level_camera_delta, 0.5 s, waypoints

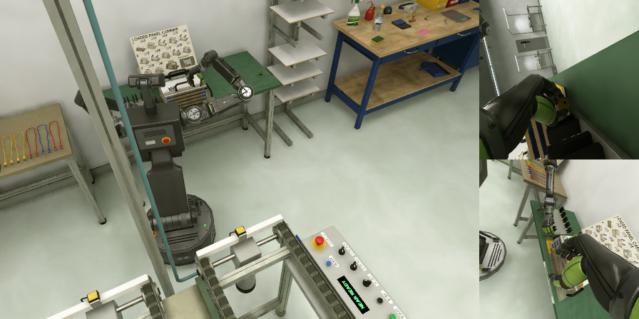R -287 1271 1834, -1 100 1, -97 -1 24, 46, tips 15 16 124, 21 78 125, 4 78 125, -13 78 122, -28 80 109. L -597 1564 1919, 30 57 76, -93 0 36, 19, tips 15 -29 124, 21 -67 126, 4 -59 125, -13 -56 122, -28 -59 109. Base. Camera 2442, -1 73 68, 100 1 0

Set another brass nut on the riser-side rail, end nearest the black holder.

R500500500500500500501t500500500i500500500m500500500l500500499 L499488500500500500485t500488497i500510497m500503499r500500500l500500500 B500500500
